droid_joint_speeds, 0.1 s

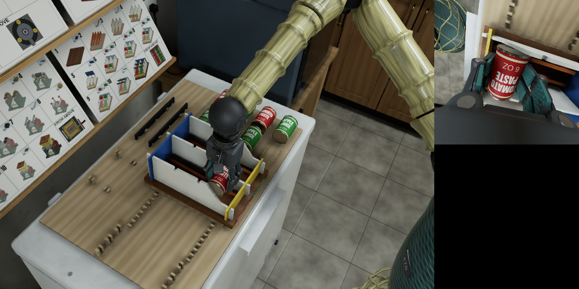R joints 131 45 50 117 -68 -70 -8, 646 -194 978, 0 0 -100, 92 -39 0, 53. Torso joints 577. Camera 600 485 1884, 6 -66 -75, -99 -14 4

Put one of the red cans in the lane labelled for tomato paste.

[-0.15, -0.02, -0.07, 0.03, -0.17, 0.16, 0.07, 0.62, 0.000]
